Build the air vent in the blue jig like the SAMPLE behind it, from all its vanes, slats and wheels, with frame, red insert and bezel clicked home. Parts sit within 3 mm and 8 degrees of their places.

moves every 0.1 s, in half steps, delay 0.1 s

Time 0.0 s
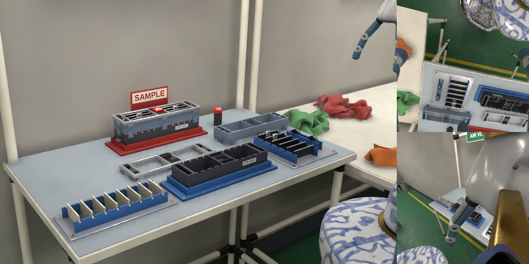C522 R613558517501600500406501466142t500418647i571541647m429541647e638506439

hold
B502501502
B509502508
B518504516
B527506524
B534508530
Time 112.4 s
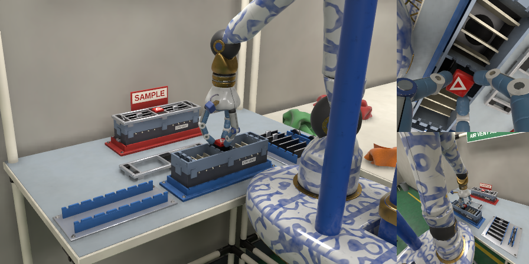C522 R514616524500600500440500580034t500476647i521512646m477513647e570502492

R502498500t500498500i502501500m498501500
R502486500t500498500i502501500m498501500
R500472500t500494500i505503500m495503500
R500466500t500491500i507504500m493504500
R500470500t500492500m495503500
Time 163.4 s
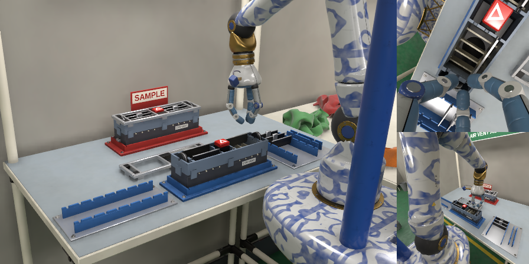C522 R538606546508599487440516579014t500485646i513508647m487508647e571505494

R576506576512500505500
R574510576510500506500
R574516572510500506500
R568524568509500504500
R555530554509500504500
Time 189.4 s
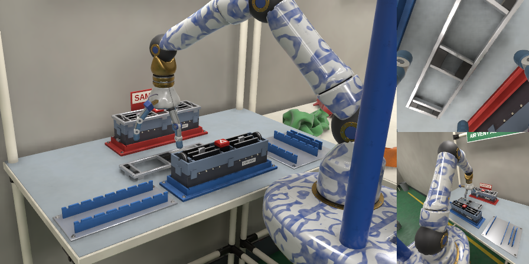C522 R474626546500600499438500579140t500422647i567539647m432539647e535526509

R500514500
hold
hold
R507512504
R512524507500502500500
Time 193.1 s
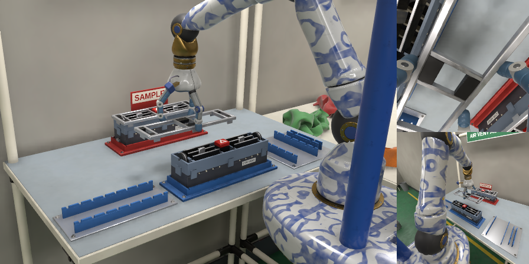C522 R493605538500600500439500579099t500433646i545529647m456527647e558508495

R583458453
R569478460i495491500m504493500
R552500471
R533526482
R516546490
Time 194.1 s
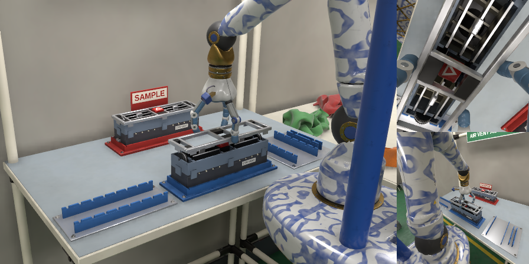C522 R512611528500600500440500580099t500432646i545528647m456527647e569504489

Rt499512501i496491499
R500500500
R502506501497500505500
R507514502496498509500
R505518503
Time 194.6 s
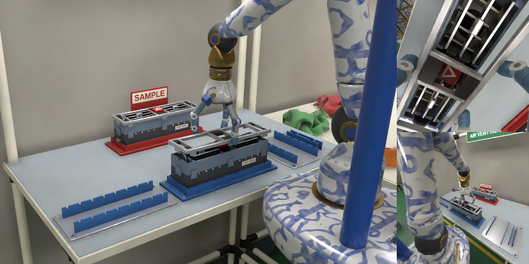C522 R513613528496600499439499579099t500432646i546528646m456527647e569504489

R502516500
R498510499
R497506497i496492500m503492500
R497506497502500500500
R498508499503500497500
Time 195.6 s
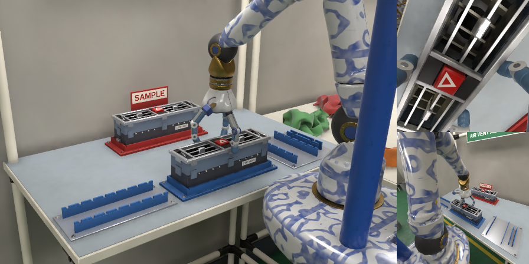C522 R512618528499600502439498579099t500432646i546528647m456527647e566505490

hold
Rt500506501i498496500m502496500
Rt500499500i500499500m501500500
Ri501500500m499500500
Rt500499500i502501500m498501500
Rt500498500i503501500m498501500
Rt500497500i504501500m497501500
Rt500495500i512504500m488505500
Rt500494500i517507499m482508499
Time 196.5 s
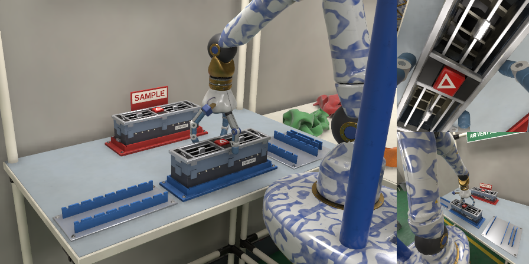C522 R512618527499600501439498579110t500427646i550531647m451530647e566505490

Ri514506500
Rt500500501m492504500
Rt500503501i502501500m498501500
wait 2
Rt500501500
R502488500502500500500
R502470500505502497500
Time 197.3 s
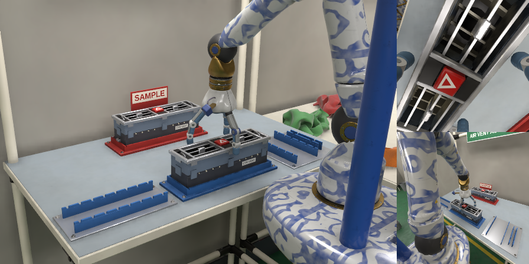C522 R512618527499600501439498579130t500427647i563537647m437536647e567505490

R510462500511502493500
R522470497516502490500
R526482496517502492500
R516492496
hold
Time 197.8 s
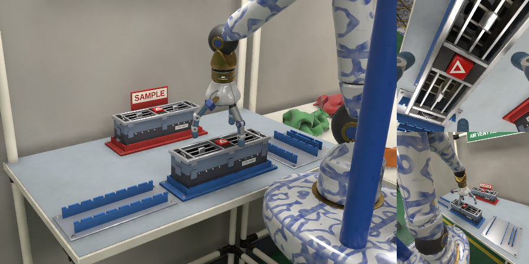C522 R516611527505599512440493580130t500427647i563537647m437536647e572503485

hold
R500502502t500503500i498498500m502499500
R500504502t500508500i493495500m507496500
R500504502t500511500i490494500m510494500
Rt500510500i490494500m510494500
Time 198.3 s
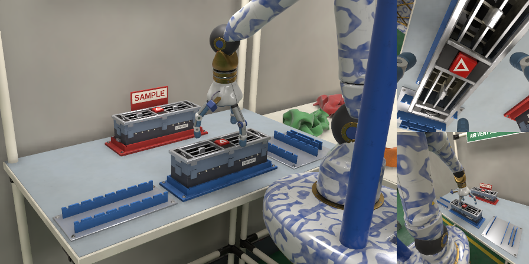C522 R516611527505599513440493580120t500432647i559534647m441534647e572503485

R500502500t500507500i489494500m510494500
Rt500505500i489494500m510494500
R500502500t500504500i489494500m510494500
R500502500t500506500i489494500m510494500
Rt500508500i490494500m510494500
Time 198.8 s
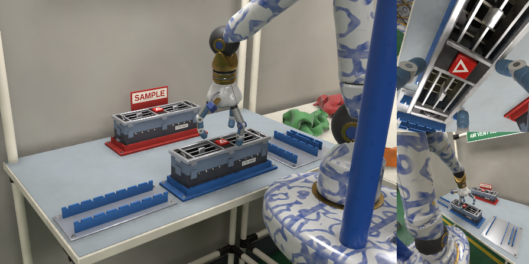C522 R516612527505599512440493580087t500443647i542524647m457525647e571503485

R500502500t500509500i490494500m510494500
R500502500t500509500i496498500m505497500
R500504500t500510500i496498500m505497500
Rt500512500i497498500m504498500
R500504500t500501499i496498499m504498499
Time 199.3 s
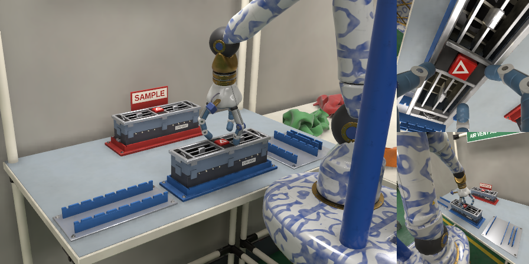C522 R516613527505599512440493580065t500456647i534520647m466519647e571503486

R502508500t500501499i495497499m505497499
R500510502t500504500i499499500m501500500
R500514502t500504500i498499500m502499500
R500520502
R499526502
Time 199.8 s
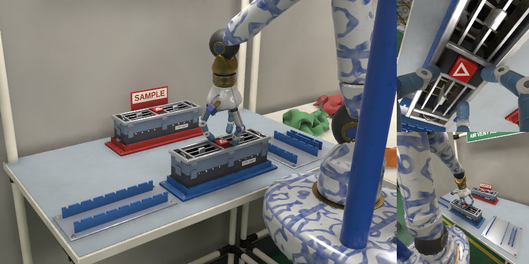C522 R517614527505599512440494580057t500460646i530518646m470517646e570504486

R499532502
R499530502504500499500
hold
R497502503500500500500
hold
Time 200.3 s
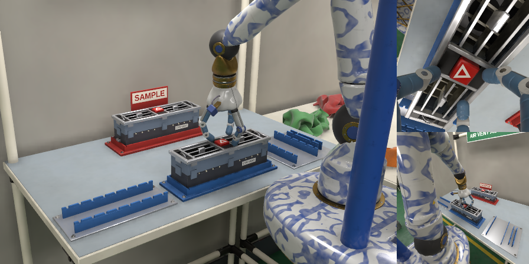C522 R517614527506599510439496579056t500461645i529519645m471517646e570504487

hold
R502502500t500502501m501499500
Ri499499500
Ri500499501
R500502502506502501500t500491502i509504503m491505502
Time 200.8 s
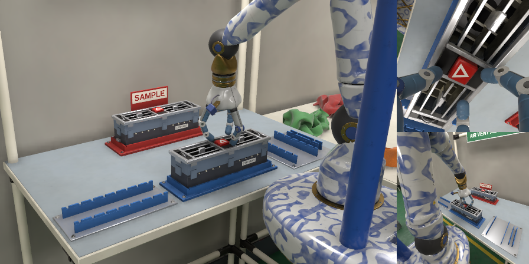C522 R516614527505599510439495579052t500463646i528517646m472516646e570504487

R501500504508502500500t500475503i526515504m474515503
R503496503t500460501i537521501m463521501
R502496500t500462499i539522498m469518498
R498500499496500501500t500466494i535521493
R488502501492500502500t500490497i521512493
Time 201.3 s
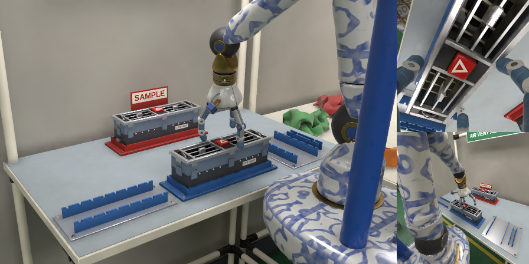C522 R517613527505599513440493579130t500425648i563536649m437536648e571504486

R486500503489500505500t500499499i503502498
R486500503489500505500i495497501
R486500503489500505500t500503501i493496503
R486502503489500507500
R492512502
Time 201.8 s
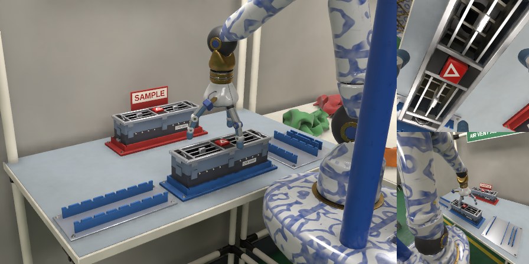C522 R513613528501600503440498580141t500421646i569540646m433539647e568504489

R498522500
R500526500
R500524500
R500514500
hold
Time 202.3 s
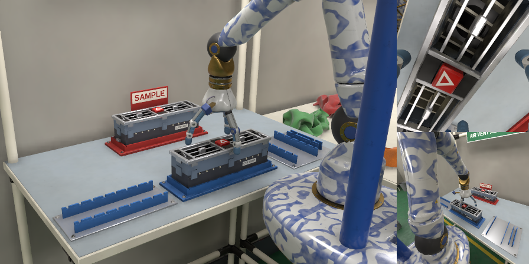C522 R512619528500600501440499580140t500422647i568539647m433539647e565505491

R500500500
hold
Rt500502500i498499500m502499500
Rt500508500i494496500m507496500
Rt500511500i491494500m510494500
Rt500510500i491495500m510494500
Rt500501500i491495499m510494499
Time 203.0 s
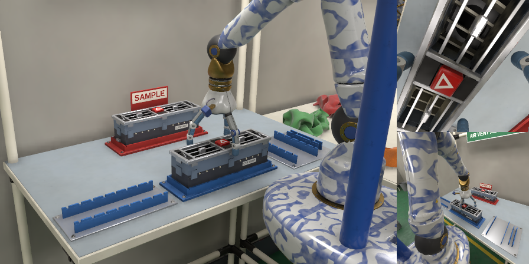C522 R512619528500600501440499580123t500430647i560535647m441534647e565505491

Rt500494500i491495499m510494500
Ri491495500m510494500
Ri490494500m505497500
Rt500498500i495497500m505498500
Ri496498500m504498500
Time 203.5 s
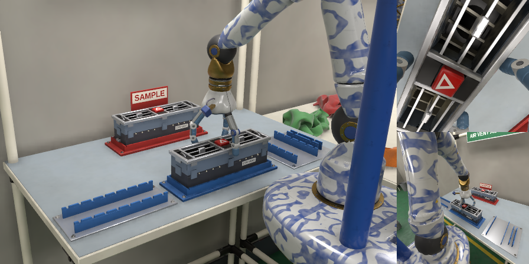C522 R512619528500600501440499580107t500425647i548527647m452528646e565505491

Rt500509500
Rt500513501i493496500m507495500
Rt500516501i489493499m511493499
Ri489493499m511492499
R500498500t500515500i487491498m513490498
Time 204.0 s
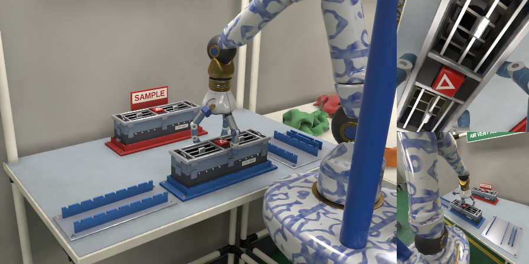C522 R512619528500600501440499580097t500431647i542527646m458527646e565505491

R500494500i489491499
R500490500t500515501i491490499
Rm510489499
hold
hold
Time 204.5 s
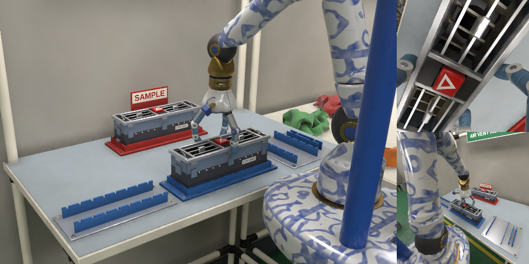C522 R512618528500600502440498580094t500432646i540527647m459527647e566505490

Ri493489499m508488499
Rt500511501i494493499m507492499
R500500500t500504501i498497500m502497500
R500504500t500499500i500501500m499500500
R500504500t500499500i501501500m499501500
R500496500t500499500i502501500m498501500
R500470500t500499500i503501500m498501500
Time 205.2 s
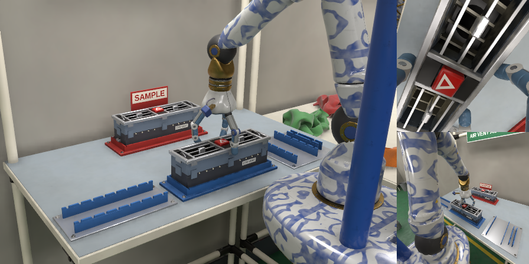C522 R512619528500600502440499580098t500429646i541528647m458528647e566505491

R502440500t500497500i507503500m493503500
R506412492t500495500i515506500m486506500
R511396485t500492500i519508500m482508500
R517388477t500493501i520509499m481509499
R521390470498500499500t500494501
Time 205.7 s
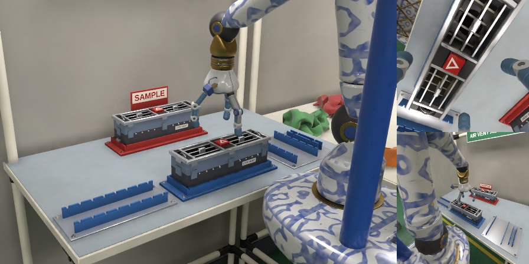C522 R513599526499600502440498580126t500422646i558535647m443535647e578502482

R521410470t500499501i507503500m492503500
R517432475t500502500m497501500
R509462487t500504500
R503486495
Rt500501500
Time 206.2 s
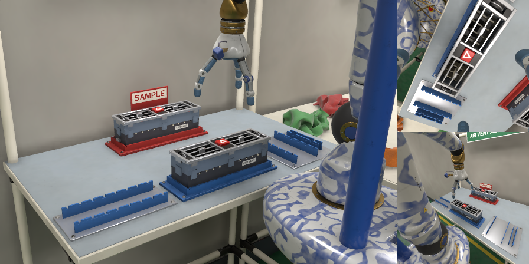C522 R518581520500600501440499580140t500422647i568539647m432539647e586502477

hold
hold
hold
hold
hold
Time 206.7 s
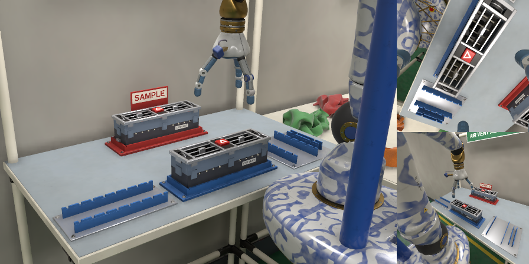C522 R517581520500600501440499580140t500422646i568539647m432539647e586502477

hold
hold
hold
hold
hold
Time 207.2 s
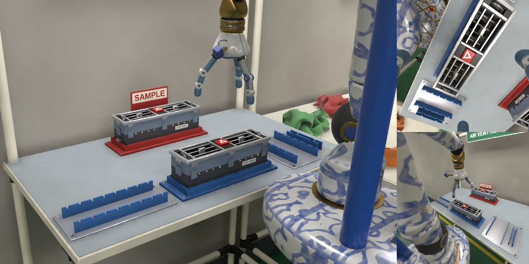C522 R517581520500600501440499580140t500422646i568539647m432539647e585502477

done
